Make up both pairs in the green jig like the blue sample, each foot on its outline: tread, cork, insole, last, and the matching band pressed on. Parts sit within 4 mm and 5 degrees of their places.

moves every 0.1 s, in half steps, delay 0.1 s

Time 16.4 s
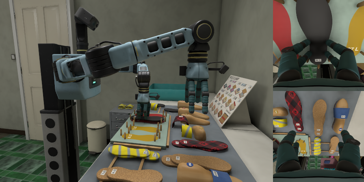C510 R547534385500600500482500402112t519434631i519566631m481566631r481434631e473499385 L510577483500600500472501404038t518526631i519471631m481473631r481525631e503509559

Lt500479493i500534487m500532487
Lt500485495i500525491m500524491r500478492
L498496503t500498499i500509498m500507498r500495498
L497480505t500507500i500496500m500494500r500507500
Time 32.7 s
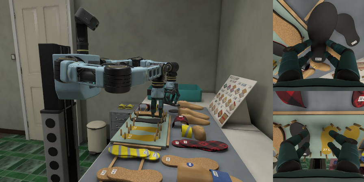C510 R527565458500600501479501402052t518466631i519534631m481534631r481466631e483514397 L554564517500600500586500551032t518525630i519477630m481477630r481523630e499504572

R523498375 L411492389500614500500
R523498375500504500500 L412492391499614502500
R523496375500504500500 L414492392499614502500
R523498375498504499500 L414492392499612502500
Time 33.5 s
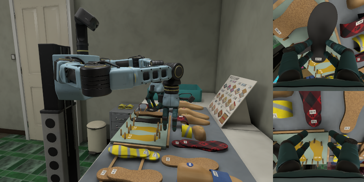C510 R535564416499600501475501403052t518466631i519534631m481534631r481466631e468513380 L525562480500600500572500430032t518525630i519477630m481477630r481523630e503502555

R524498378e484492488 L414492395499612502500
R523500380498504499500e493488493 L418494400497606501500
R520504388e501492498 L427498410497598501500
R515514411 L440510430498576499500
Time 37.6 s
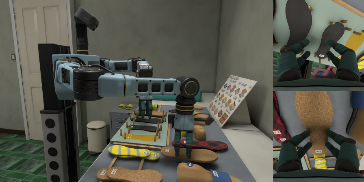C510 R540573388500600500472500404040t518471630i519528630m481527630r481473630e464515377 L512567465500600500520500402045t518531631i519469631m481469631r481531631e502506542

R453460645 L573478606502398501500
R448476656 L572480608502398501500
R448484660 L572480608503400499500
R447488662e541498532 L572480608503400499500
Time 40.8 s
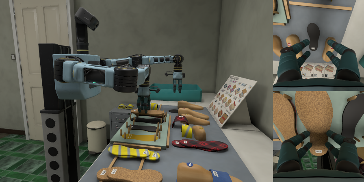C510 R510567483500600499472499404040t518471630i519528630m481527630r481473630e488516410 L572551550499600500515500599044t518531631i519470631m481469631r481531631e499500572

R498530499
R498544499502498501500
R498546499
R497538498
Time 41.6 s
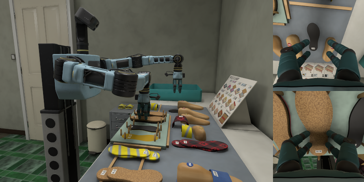C510 R510577483500600500474500404040t518471630i519528630m481527630r481473630e488520410 L572551549499600500515500599044t518531631i519470631m481469631r481531631e499500572

R499496497t500504500i500492499m500493499r500506499
R500480496t500496501i500504501m500505501r500494501
R504460490t500495501i500506501m500507501r500492501
R519438474t500494501i500508501m500509501r500491501
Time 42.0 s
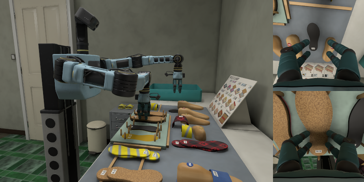C510 R510576483500600500474500404042t518470631i519528631m481528631r481472631e488520410 L572551550499600500515500599044t518531631i519470631m481469631r481531631e499500572

R537426452t500497500i500505500m500505500r500495500
R560432422i500502500r500499500
R577446402
R588468388
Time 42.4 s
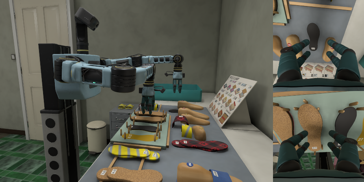C510 R517565475500600500474500404052t518466631i519534632m481534631r481466631e487515406 L572551550499600500515500599044t518531631i519470631m481469631r481531631e499500572

R594484382
R596494379498498499500
R596500379
R596502379
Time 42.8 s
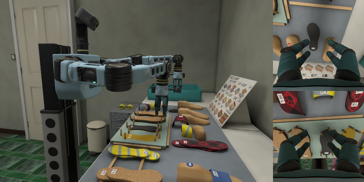C510 R533562455499600501474500403052t518466631i519534632m481534631r481466631e483513398 L572551549499600500515500599044t518531631i519470631m481469631r481531631e499500572

R595502378
R596502379
R595502380
R592506385
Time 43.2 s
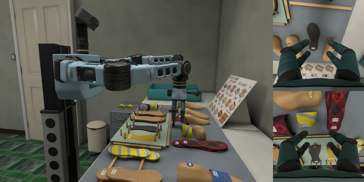C510 R549562435499600501474500403052t518466631i519534632m481534631r481466631e483512397 L572551549499600500515500599044t518531631i519470631m481469631r481531631e499500572

R584510395
R564518415
R544526440
R523528467
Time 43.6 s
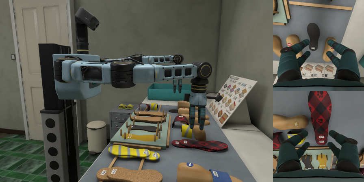C510 R563564419499600501474501403052t518466631i519534632m481534631r481466631e487511405 L572551549499600500515500599044t518531631i519470631m481469631r481531631e499500572

R509526485
R502520497
R498512499
hold
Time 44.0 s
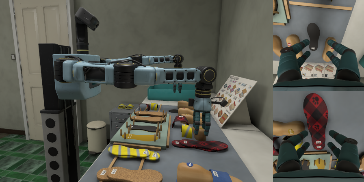C510 R565568416499600500474500403052t518466631i519534632m481534631r481466631e489512410 L572551549499600500515500599044t518531631i519470631m481469631r481531631e499500572

hold
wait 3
R494498501
R492498502
hold
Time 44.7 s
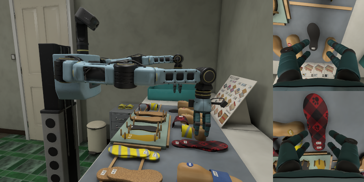C510 R565569416500600500474500403052t518466631i519534632m481534631r481466631e489512410 L572551549499600500515500599044t518531631i519470631m481469631r481531631e499500572

hold
hold
hold
R494522501
R493546500
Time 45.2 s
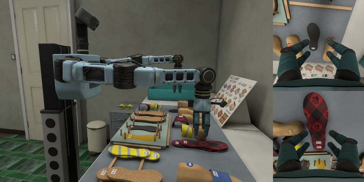C510 R565569416500600500474500403052t518466631i519534632m481534631r481466631e488512409 L572551549499600500515500599044t518531631i519470631m481469631r481531631e499500572

R493564500
R494566499
R494554499
R494536501t500506500i500494500m500494500r500506500
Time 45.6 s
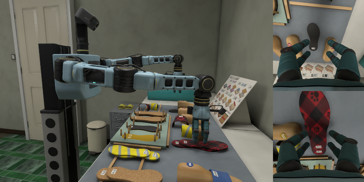C510 R565578416499600500474500403052t518466631i519534632m481534631r481466631e488516410 L572551549499600500515500599044t518531631i519470631m481469631r481531631e499500572

R494518501t500502500i500496499m500497500r500503500
Rt500509499i500485497m500486498r500514498
Rt500517496i500473492m500474493r500526492
R496504500t500523493i500466487m500466487r500534487
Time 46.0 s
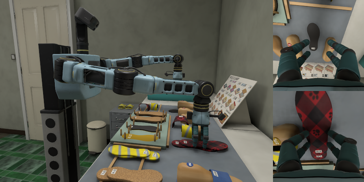C510 R565582416500600500474500403044t518469631i519530631m481530631r481470631e488518410 L572551549499600500515500599044t518531631i519470631m481469631r481531631e499500572

Rt500522493
hold
hold
hold
R496500500
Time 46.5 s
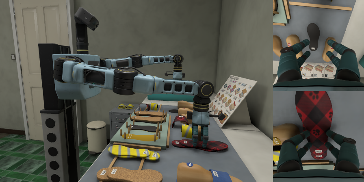C510 R565582416500600500474500403040t518471631i519528630m481527630r481473631e488518411 L572551550499600500515500599044t518531631i519470631m481469631r481531631e499500572

R496492500
R496476500
R492454505
R481426516
R466404536
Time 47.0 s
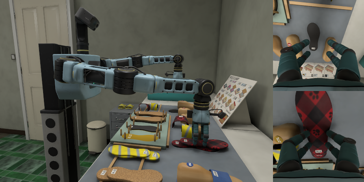C510 R565579416500600500474500403040t518471631i519528630m481527630r481473631e488517409 L572551549499600500515500599044t518531631i519470631m481469631r481531631e499500572

R445402562500502500500
R425412587
R408438607
R397460620
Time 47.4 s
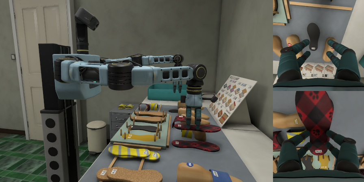C510 R558564425501600500474500404040t518471631i519528630m481527630r481473631e484512400 L572551549499600500515500599044t518531631i519470631m481469631r481531631e499500572

R393480624
R392492626
R390500627
R392504628e512502522
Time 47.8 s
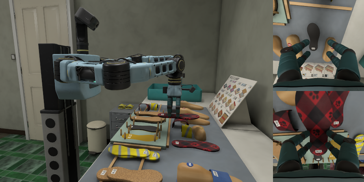C510 R541559445501600499474499404040t518471631i519528630m481527630r481473631e482511396 L572551549499600500515500599044t518531631i519470631m481469631r481531631e499500572

R392504628
R393506627
R397508620
R407512609
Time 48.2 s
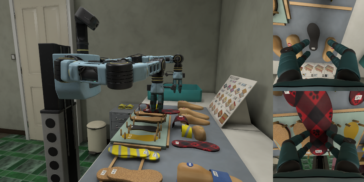C510 R524560466501600499473499404040t518471631i519528630m481527630r481473631e485511400 L572551549499600500515500599044t518531631i519470631m481469631r481531631e499499572

R425520587502502501500
R445528562
R468530537
R483526516
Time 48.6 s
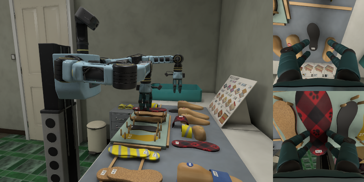C510 R511563481501600499473499404040t518471631i519528630m481527630r481473631e488513409 L572551550499600500515500599044t518531631i519470631m481469631r481531631e499499572

R494518506502500501500
R497510501
hold
hold
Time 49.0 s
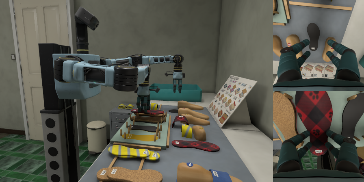C510 R510567483500600500473500404040t518471631i519528630m481527630r481473631e489515410 L572551549499600500515500599044t518531631i519470631m481469631r481531631e499499572

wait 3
R499500497
hold
R499500497
hold
hold
R498512499
R499524497
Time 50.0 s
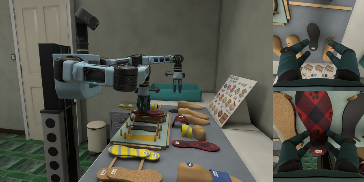C510 R510567483500600500473500404040t518471631i519528630m481527630r481473631e488515410 L572551550499600500515500599044t518531631i519470631m481469631r481531631e499499572

R499534497
R499536497500498500500
R498532499
R498524499
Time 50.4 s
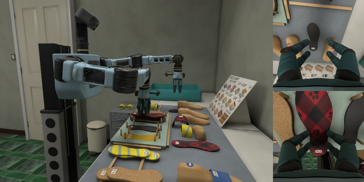C510 R510572483500600500473500404040t518471631i519528630m481527630r481473631e488517410 L572551550499600500515500599044t518531631i519470631m481469631r481531631e499499572

R498516499
R498510499i500468488m500469488
Rt500516496i500476493m500477493r500523493
R497496498t500504499i500493498m500494498r500506498
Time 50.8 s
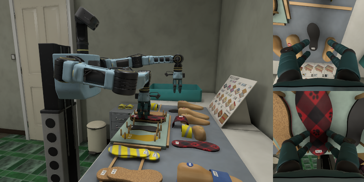C510 R510575483500600500473500404040t518471631i519528630m481527630r481473631e488519410 L572551550499600500515500599044t518531631i519470631m481469631r481531631e499499572

R499480494t500496500i500504500m500505500r500494500
R505460489t500495501i500506501m500507501r500492501
R523442467500498500500t500494501i500508501m500509501r500492501
R542434439t500497501i500505501m500505501r500495501
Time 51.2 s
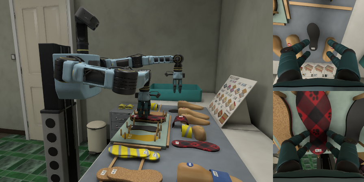C510 R511573483500600500473500404044t518469631i519529631m481529631r481470631e488518409 L572551550499600500515500599044t518531631i519470631m481469631r481531631e499499572

R564444408500494500500t500499500i500502500m500502500r500499500
R579462387500494500500
R591482373500492500500
R594494368500492500500
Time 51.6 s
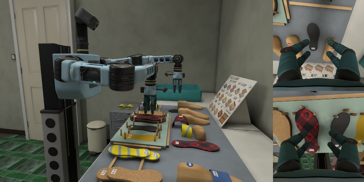C510 R520564470500600500476500403052t518466631i519534631m481534631r481466631e485513402 L572551550499600500515500599044t518531631i519470631m481469631r481531631e499499572

R595500366498492499500
R595504366498492499500
R595504366499492497500
R594506368499492497500
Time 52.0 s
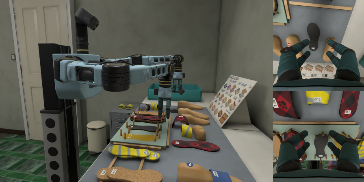C510 R536563448499600500480500402052t518466631i519534631m481534631r481466631e481512395 L572551549499600500515500599044t518531631i519470631m481469631r481531631e499499572

R588508373
R581510385498494499500
R563518410497494498500
R544528436
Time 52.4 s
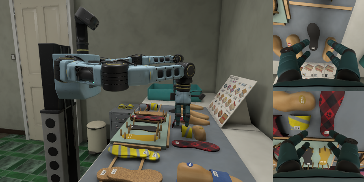C510 R551565427499600501484501401052t518466631i519534631m481534631r481466631e481512395 L572551549499600500515500599044t518531631i519470631m481469631r481531631e499499572

R525530464
R511528483
R501518494
R498512499
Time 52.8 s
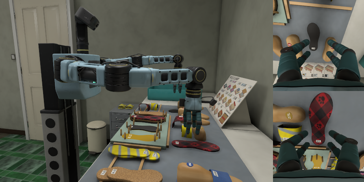C510 R557569419499600500486500401052t518466631i519534631m481534631r481466631e483513398 L572551549499600500515500599044t518531631i519470631m481469631r481531631e499499573

hold
hold
hold
hold
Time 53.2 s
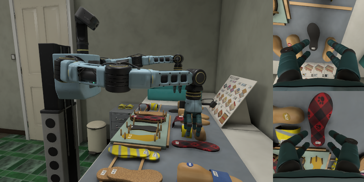C510 R557571419500600500486500401052t518466631i519534631m481534631r481466631e483514398 L572551549499600500515500599044t518531631i519470631m481469631r481531631e499499572

hold
hold
R496498502
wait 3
R496522502 L496502500
R496544502 L496506500498500499500
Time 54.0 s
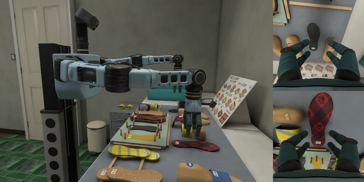C510 R557571419500600500486500401052t518466631i519534631m481534631r481466631e483514398 L572551549499600500515500599044t518531631i519470631m481469631r481531631e499499572

R496564502503500499500 L496510500
R496566502 L497510501
R494554501 L496510502
R494536501t500506500i500494500m500494500r500506500 L494510501
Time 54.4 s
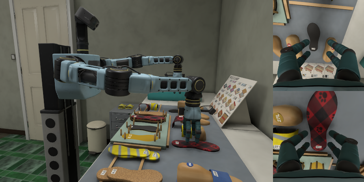C510 R557579419500600501486500401052t518466631i519534631m481534631r481466631e483518399 L572552549500600500515500599044t518531631i519470631m481469631r481531631e498500573

R497518501t500503500i500496500m500496500r500504500 L494510501
R497508501t500510498i500485497m500485497r500515497 L496508500
Rt500505500i500495500m500495500r500505500 L497506501
Rt500505500i500495500m500495500r500505500
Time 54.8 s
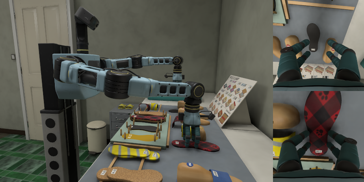C510 R557584419500600501486501401044t518470631i519530631m481529631r481471631e483519399 L571554550500600500515500599044t518531631i519470631m481469631r481531631e498501574

Ri500494499m500495499r500506499
R497502501t500511497i500481495m500482495r500518495
R497500501t500519493i500469489m500470489r500529489
R497492501t500521492i500466487m500467487r500532486
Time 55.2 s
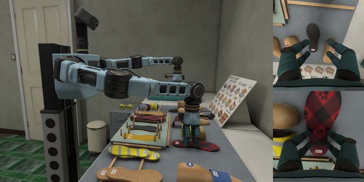C510 R557583419500600500486500401040t518473631i519530631m481527631r481474631e483519399 L571555550500600500515500599044t518531631i519470631m481469631r481531631e498501574

R497476501500500500500
R497454501
R493420503
R490394513
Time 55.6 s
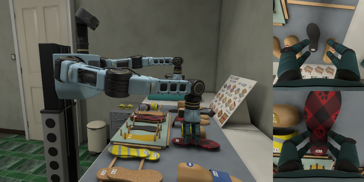C510 R557579419500600500486500401040t518473631i519530631m481527631r481474631e483518398 L572555550500600500515500599044t518531631i519470631m481469631r481531631e498501574

R477380537
R464380565500498500500
R449400598500496500500
R438424619
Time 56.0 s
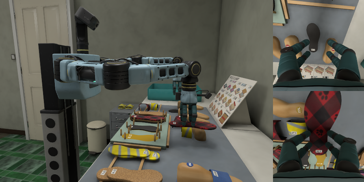C510 R553560426501600500486501401040t518473631i519530631m481527631r481474631e482511396 L572555550500600500515500599044t518531631i519470631m481469631r481531631e498501574

R428450634501494503500
R426470642
R424484646501494503500
R424492646
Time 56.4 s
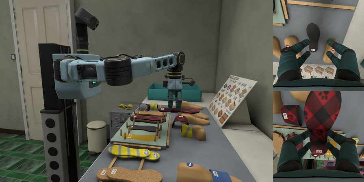C510 R543552448500600500489500401040t518473631i519530631m481527631r481474631e483508398 L572555550500600500515500599044t518531631i519470631m481469631r481531631e498501574

R422496645502494501500
R422498645
R421500646502494501500
R424500646
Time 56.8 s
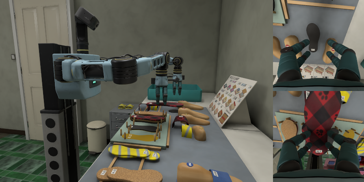C510 R530552472500600500492500400040t518473631i519530631m481527631r481474631e488508407 L572555550500600500515500599044t518531631i519470631m481469631r481531631e498501574

R424500646502494501500
R426498642
R430498628502496501500
R439498610502496501500
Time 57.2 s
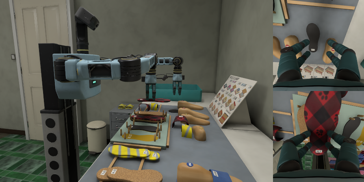C510 R519552496500600500495500400040t518473631i519530631m481527631r481474631e492507423 L572555550500600500515500599044t518531631i519470631m481469631r481531631e498501574

R454500582
R467500557 L497498498501498498500
R481500531
hold
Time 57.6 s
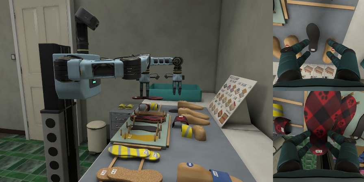C510 R512552509499600500496500400040t518473631i519530631m481527631r481474631e492507436 L572555550500600500515500599044t518531631i519470631m481469631r481531631e498501574

R496498502
hold
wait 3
R498500496
R499500494
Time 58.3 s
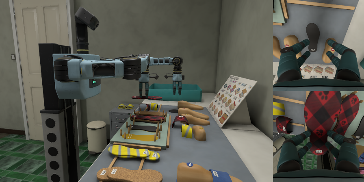C510 R511552511499600500496500400040t518473631i519530631m481527631r481474631e492507437 L572555550500600500514500599044t518531631i519470631m481469631r481531631e498501574

hold
hold
hold
R498498499 B500501499
B501508489
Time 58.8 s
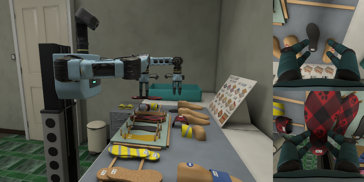C510 R511552511499600500496500400040t518473631i519530631m481527631r481474631e492507437 L572555550500600500514500599044t518531631i519470631m481469631r481531631e498501574

B503519472
B505528459
B505530457
B504523466
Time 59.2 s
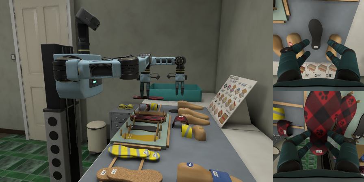C510 R514551510500600501489501401040t518473631i519530631m481527631r481474631e490507438 L577554544500600500521500598044t518531631i519470631m481469631r481531631e506501574

B502511484
hold
hold
hold
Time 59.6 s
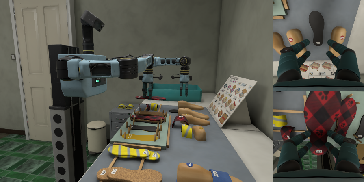C510 R517552510499600500483500401040t518473631i519530631m481527631r481474631e488507439 L582555541500600500527500596044t518531631i519470631m481469631r481531631e512501575

hold
hold
hold
hold
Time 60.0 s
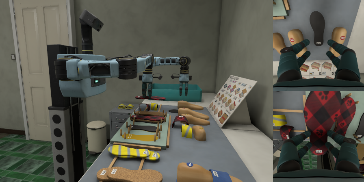C510 R516552510499600500483500401040t518473631i519530631m481527631r481474631e488507439 L582555541500600500527500596044t518531631i519470631m481469631r481531631e512501574

hold
hold
hold
hold
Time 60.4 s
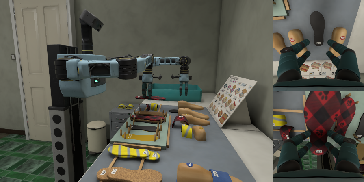C510 R516552510500600500483500401040t518473631i519530631m481527631r481474631e488507439 L581555541500600500527500596044t518531631i519470631m481469631r481531631e512501575

hold
hold
R497522498 L496518500
R498546499 L496542500
R498578499 L497570501
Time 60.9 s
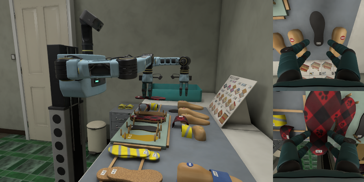C510 R516552510500600500483500401040t518473631i519530631m481527631r481474631e488507439 L581555541500600500527500596044t518531631i519470631m481469631r481531631e512501575

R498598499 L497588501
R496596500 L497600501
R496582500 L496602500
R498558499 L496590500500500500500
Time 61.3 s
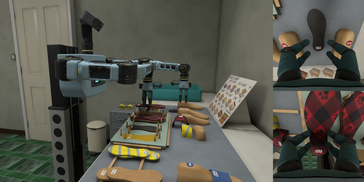C510 R516567510499600500483500401040t518473631i519530631m481527631r481474631e488513439 L581569541500600500527500596044t518531631i519470631m481469631r481531631e512507575

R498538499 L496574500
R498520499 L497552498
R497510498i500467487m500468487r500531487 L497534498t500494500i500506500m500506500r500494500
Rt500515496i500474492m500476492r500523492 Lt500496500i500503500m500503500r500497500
